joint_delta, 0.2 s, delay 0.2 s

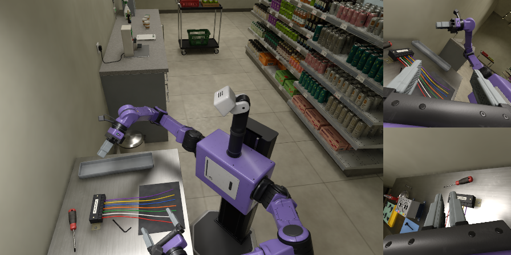R joints 110 95 108 120 68 80 29, 493 -391 278, 84 15 -52, -14 -87 -47, 14. L joints 129 35 50 83 56 -84 129, 513 30 271, -26 -96 -7, -89 21 40, 94. Torso joints 621. Base. Camera 741 411 1044, -55 -55 -63, -71 70 2

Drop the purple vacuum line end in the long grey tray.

R459450435450528553529499 B500500500
